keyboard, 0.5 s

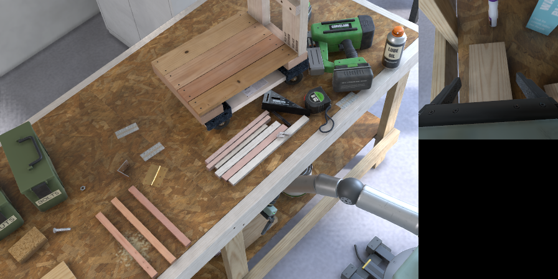R -44 1998 992, -47 79 -39, -64 0 77, 110. Base. Camera 2347, -10 80 59, 99 12 0

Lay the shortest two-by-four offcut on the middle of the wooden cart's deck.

> a2 f32
